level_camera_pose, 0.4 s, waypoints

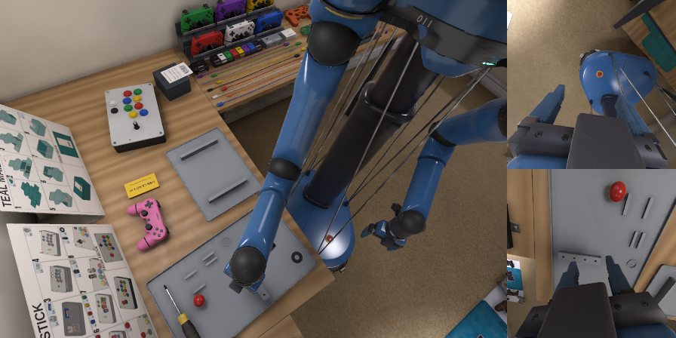R 37 843 102, -1 100 0, -84 -1 55, 51. L 549 1012 262, 0 100 0, -89 0 46, 94. Base. Camera 1734, 7 88 47, 100 -8 0
R509711275499600500416499555051 L637753315500600500411500546094 B500500500

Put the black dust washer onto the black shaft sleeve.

R544711267500600500416500554051 L637753316
